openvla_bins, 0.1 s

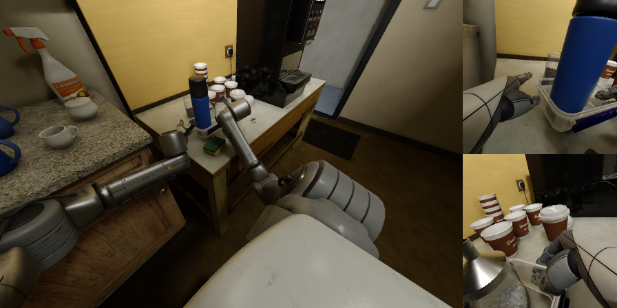R -50 -208 837, -63 24 74, 49 -62 62, 0, tips 17 42 133, 22 57 134, 7 54 132, -12 51 130. L -165 -83 733, 46 13 88, 71 54 -45, 59, tips 26 -88 116, 37 -158 100, 6 -168 107, -25 -160 101. Camera 473, 0 -72 -70

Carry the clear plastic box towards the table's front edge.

128 128 128 128 128 128 0 128 129 128 128 128 128 128 128 128 128 128 128 130 126 130 128 128 128 145 128 128 128 128 128 128 128 128 128 128 128 128
